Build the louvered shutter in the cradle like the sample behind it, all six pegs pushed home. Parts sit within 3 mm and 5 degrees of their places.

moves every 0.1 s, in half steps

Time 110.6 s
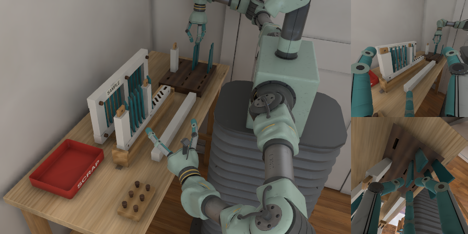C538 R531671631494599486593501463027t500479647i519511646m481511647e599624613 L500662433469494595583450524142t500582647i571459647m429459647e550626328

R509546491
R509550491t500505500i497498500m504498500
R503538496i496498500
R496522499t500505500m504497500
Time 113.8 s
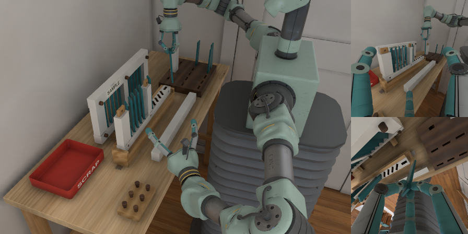C538 R498655568502599485599500512003t500488646i506506643m494506644e559615604 L499662433469494595583450524142t500582647i571459647m429459647e550626328

R431498363498468500500
R433498363498470500500
R432498365500470502500
R436498368500470502500
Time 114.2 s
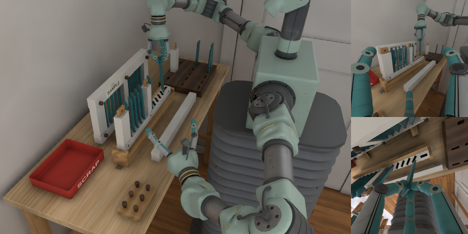C538 R486655545505599486596500529003t500488646i506506643m494506644e542614593 L499663433469494595583450524142t500582647i571459647m429459647e550626328

R445502387500474502500
R458506411500480502500
R474506444
hold
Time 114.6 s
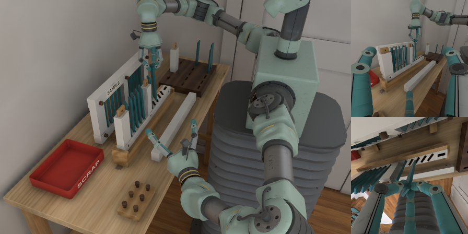C538 R480656531506599486592500539003t500488646i506506643m494506644e531613582 L499663432469494595583450524142t500582647i571459647m429459647e550626328

hold
hold
hold
hold
hold
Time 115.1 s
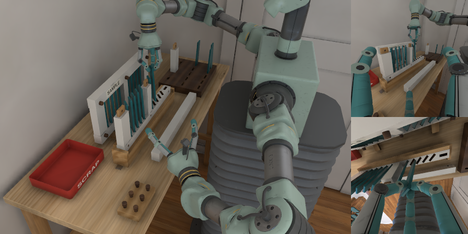C538 R479656530506599486592500539003t500488646i506506643m494506644e530613581 L499662433469494595583450524142t500582647i571459647m429459647e550626328

Ri494493495m506493495
R503498505
hold
hold
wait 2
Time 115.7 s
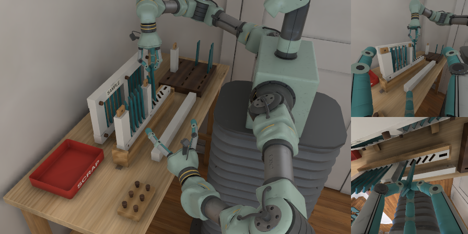C538 R479656531506599486592500539003t500487646i506506643m494506643e530613581 L499663433469494595583450524142t500582647i571459647m429459647e550626328

R504498503498500500500
R504502503496500501500
R506506503492502503500
R506510503491502505500
R506510503
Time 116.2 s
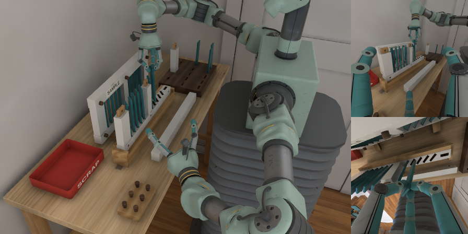C538 R479657531505598483592502539003t500487646i506506643m494506643e531615583 L499663433469494595583450524142t500582647i571459647m429459647e550626328

R504512503495500503500
R504512503
R502512502
R504512503
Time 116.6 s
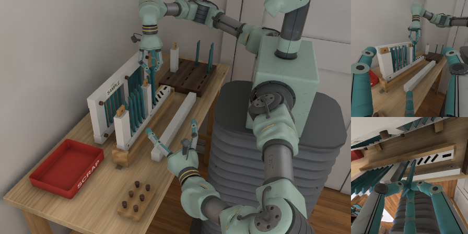C538 R480659531503598481592504539003t500487646i506506643m494506643e532617584 L499663433469494595583450524142t500582647i571459647m429459647e550626328

R504514501
R504514501
R504514501
R504512501
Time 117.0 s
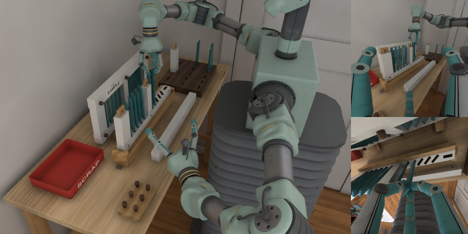C538 R480662531503598481592504539003t500487646i506506643m494506643e532619585 L499663433469494595583450524142t500582647i571459647m429459647e550626328

R504512503
R504512503
hold
hold
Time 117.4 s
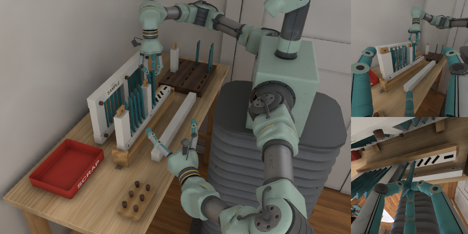C538 R480664531503598481592504539003t500487646i506506643m494506643e532620585 L499663433469494595583450524142t500582647i571459647m429459647e550626328

R502500500
Rt500511494i495493496m505492496
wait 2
Rt500510495i494495496m507494495
Rt500506497i497497498m502496498
Rt500499499i505501501m495501501
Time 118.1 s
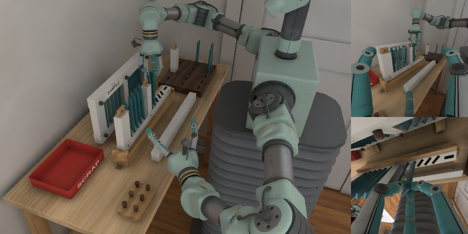C538 R480664531503598481592504539003t500487646i507506643m494506644e532620585 L499663433469494595583450524142t500582647i571459647m429459647e550626328

Rt500493500i510504503m489504503
Rt500493500i511504503m488504503
Rt500494501
Rt500498501m496502501
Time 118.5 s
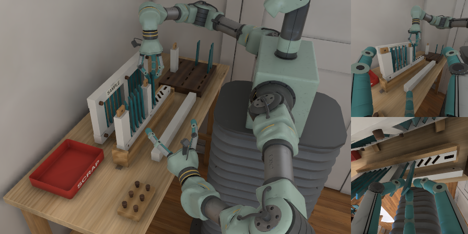C538 R480664531503598481592504539023t500480646i516509646m483509646e532620585 L499663433469494595583450524142t500582647i571459647m429459647e550626328

Ri501501500m499501500
hold
R502492500
R500482500
R500460500
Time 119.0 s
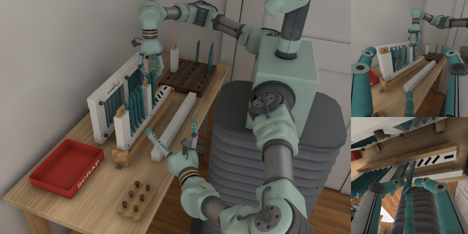C538 R479663531503598481592504539024t500480647i517510646m482510646e532620585 L499663433469494595583450524142t500582647i571459647m429459647e550626328

R507442507500502500500
R529448536500508500500e525478522
R555466570500516500500
R579488600500524498500
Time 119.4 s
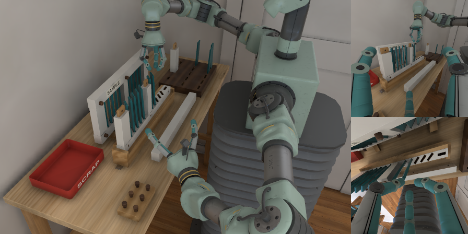C538 R483656536503598481594504535024t500480647i517510646m482510646e535616587 L499663432469494595583450523142t500582647i571459647m429459647e550626328

R593502616500528498500
R598508621500530498500
R598512621502530498500i501500500
R598512619502530498500
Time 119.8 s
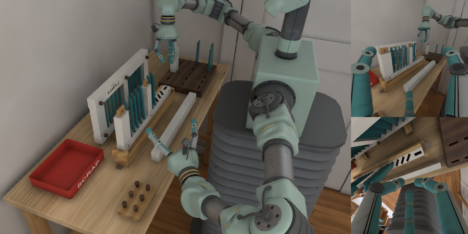C538 R497658554500598481598504520025t500480647i518510646m482510646e551618600 L500662433469494595583450524142t500582647i571459647m429459647e550626328

R598512619502528498500
R598512621500528498500
R598512621501528496500t500499499m499500500
R598512621501530496500
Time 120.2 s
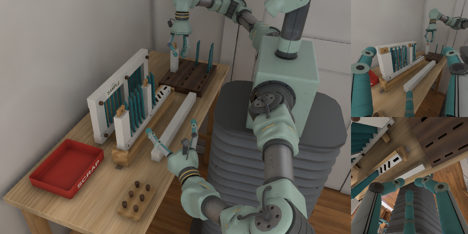C538 R509659569499598482600503507025t500480647i518510646m482510646e571621609 L500662433469494595583450524142t500582647i571459647m429459647e550626328

R598512621503530496500t500499500
R598512621502530498500
R598512621502530498500m500501500
R598512621502528498500
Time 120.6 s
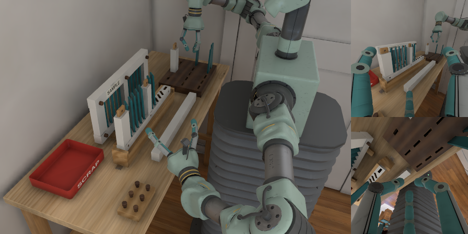C538 R525662590497598483599502490026t500479647i518510646m482511647e591623613 L500662433469494595583450524142t500582647i571459647m429459647e550626328

R598512619502528498500
R598512619503528496500
R596512619502530498500i501501500m499500500
R596514619502530498500
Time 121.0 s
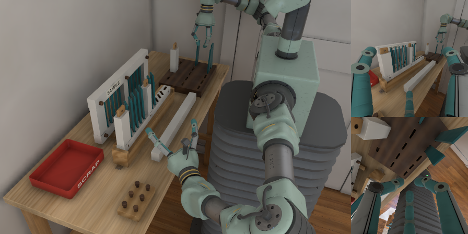C538 R539664608495599484597501475027t500479647i519511646m481511647e608625613 L500662433469494595583450524142t500582647i571459647m429459647e550626328

R591518612502528498500
R574532589502522498500
R550542560502514498500
R528538532502508498500
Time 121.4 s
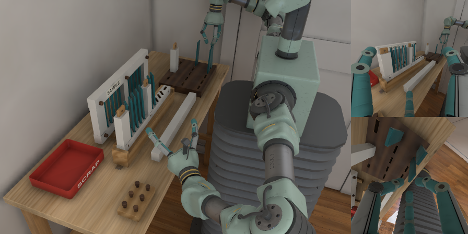C538 R550669622494599485593500464028t500479647i519511646m481511647e618627611 L500662433469494595583450524142t500582647i571459647m429459647e550626328

hold
hold
hold
hold
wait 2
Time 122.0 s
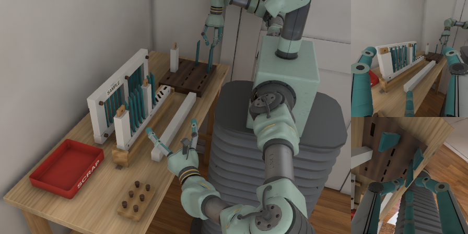C538 R551671623495599486593500463028t500479647i519511646m481511647e620628611 L500662433469494595583450524142t500582647i571459647m429459647e549626328

R501496496
hold
hold
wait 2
R505516497
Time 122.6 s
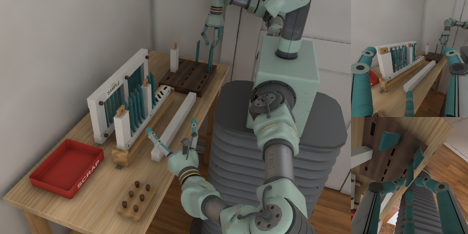C538 R551671622495599486593500463028t500479647i519511646m481511647e620628611 L500662433469494595583450524142t500582647i571459647m429459647e550626328

R507532495
R511548493
R511550495t500504500i497498500m504498500
R502536498t500505500i496498500
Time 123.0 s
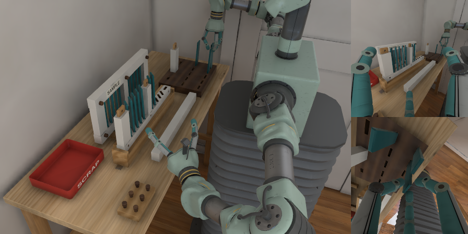C538 R552678622495599486593500463024t500481647i518510646m482510647e622628610 L500662433469494595583450524142t500582647i571459647m429459647e550626328

R494520501t500505500i496498500m504498500
Rt500503500i496498500m504498500
Rt500503499i497498499m504498499
R498498500t500508496i491494495m510494495
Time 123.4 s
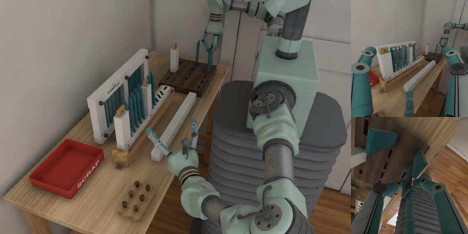C538 R551680622495599486593500463014t500485646i514508646m487508646e621628611 L499662433469494595583450524142t500582647i571459647m429459647e550626328

Rt500502499i498499499m502499499
Rt500505498i493496497m506496497
Rt500511495i488492494m511493494
Rt500515492i484490490m515490490
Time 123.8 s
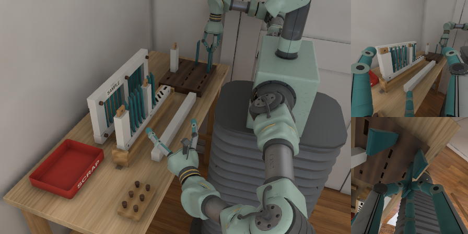C538 R551680622495599486593500463005t500487645i508506644m493506644e621628611 L500662433469494595583450524142t500582647i571459647m429459647e550626328

Ri489491492m512490491
Rt500515492i490490493m510490492
R502494498t500510495i496493497m504493497
R502474498i497493497m504492497
R502450498t500511495
R502420498i497492497
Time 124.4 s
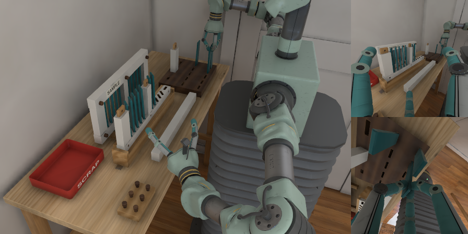C538 R551677622494599486593500463004t500487646i507506644m494506644e621628611 L500662433469494595583450524142t500582647i571459647m429459647e550626328

R499398496500498500500
R487384480500494500500t500512494m503491496
R469384459500490500500
R444410427500482500500t500513493i496492496m504491496
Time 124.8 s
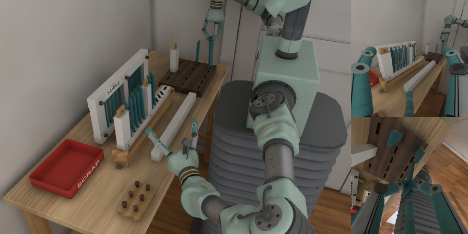C538 R549662621495599486594500465003t500487646i507505644m494505644e617627612 L500662433469494595583450524142t500582647i571459647m429459647e550626328

R423442400500474500500i497492496m503491496
R408472382500470500500i498492497e406482509
R403488375500466500500m502491497e398478506
R401496373500466500500e389482502
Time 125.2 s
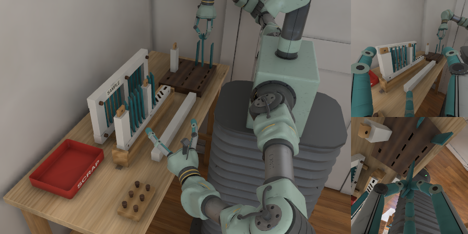C538 R539655608496599486597500476003t500487646i507505644m494505644e604624613 L500662433469494595583450524142t500582647i571459647m429459647e550626328

R401496371500466500500t500515492m502490496e383486498
R401498371498466502500t500514492i499492497m501491496
R399498371498466502500m501491497
R399498371498468502500i499492498
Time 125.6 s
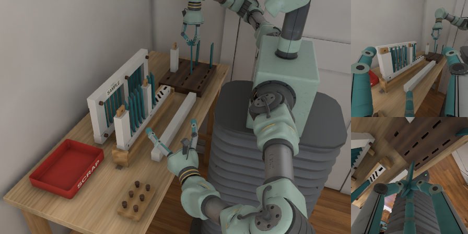C538 R522655586499599485600500496004t500487646i507505644m493505644e585622612 L500662433469494595583450524142t500582647i571459647m429459647e550626328

R399498371500468500500
R401498371500468500500
R401498371500466500500
R401498373500466502500
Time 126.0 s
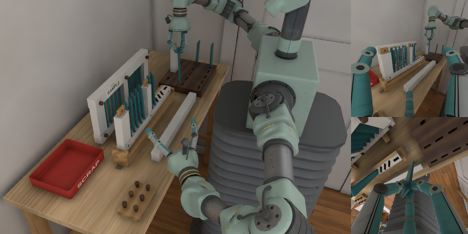C538 R506655567502599485599500513004t500487646i507505644m493505644e564620607 L499663433469494595583450524142t500582647i571459647m429459647e550626328

R401498373500466502500
R401498373500466502500
R402498377500468502500
R416502391500472502500
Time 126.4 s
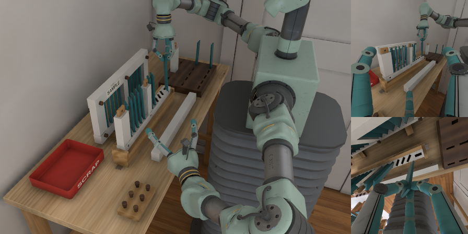C538 R491655548505599486595500530004t500487646i507505644m493505644e543618595 L499663433469494595583450524142t500582647i571459647m429459647e550626328

R433506414500478502500
R459506446498486502500t500515492i500491498
hold
R495500491
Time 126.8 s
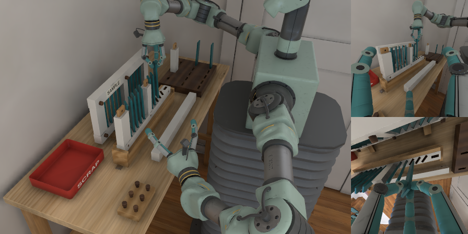C538 R483656537506599486592500539004t500487646i507505644m493505644e534617586 L499663432469494595583450524142t500582647i571459647m429459647e550626328

hold
hold
hold
hold
hold
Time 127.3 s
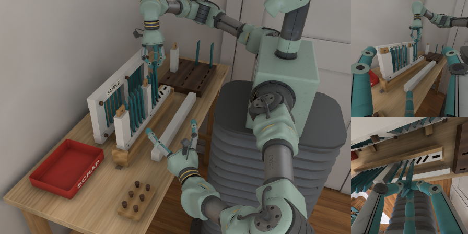C538 R482656537505599486592501540004t500487646i507505644m493505644e533618586 L499663433469494595583450524142t500582647i571459647m429459647e550626328

R503498505
hold
hold
hold
hold
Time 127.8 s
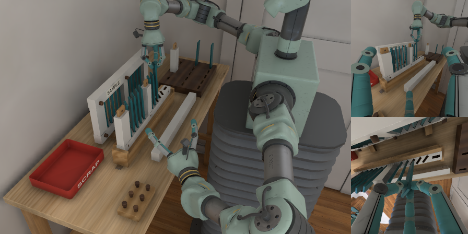C538 R482656537505599486592501540004t500487646i507505644m493505644e533618586 L499663433469494595583450524142t500582647i571459647m429459647e550626328

R504498503
R504502503502500500500
R504506503
R504512503502500502500
R504514503
R504514503500502502500
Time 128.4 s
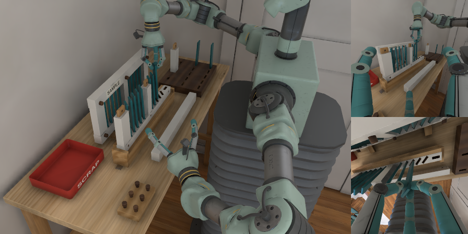C538 R482658537505599487592501539004t500487646i507505644m493505644e534619586 L499663433469494595583450524142t500582647i571459647m429459647e550626328

R504514503m500491498
R504514503
R504514503
R504514503
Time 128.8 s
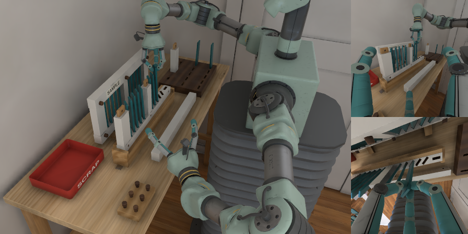C538 R482660537504599486592501539004t500487646i507505644m493505644e534620587 L499663433469494595583450524142t500582647i571459647m429459647e550626328

R504514501
R504514501
R504514501
R504514503
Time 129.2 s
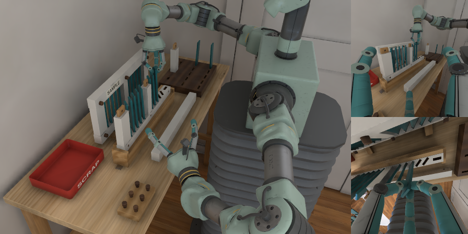C538 R482663538504599486592501539004t500487646i507505644m493505644e534622587 L499663433469494595583450524142t500582647i571459647m429459647e550626328

R504514503
hold
hold
hold
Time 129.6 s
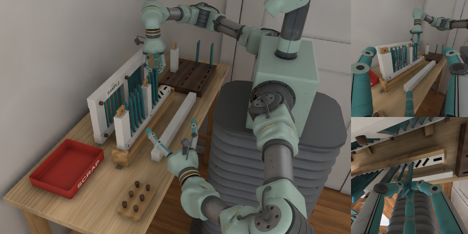C538 R482665538504599486592501539004t500487646i507505644m493505644e534623588 L499663433469494595583450524142t500582647i571459647m429459647e550626328

hold
Rt500512494i499496498m502495498
Rt500504498i500498499m500498499
Rt500499500i501500500m499500500
Rt500498500i502501500m498501500
Rt500497500i503501500m497501500
Rt500496499i504502500m496502500
hold
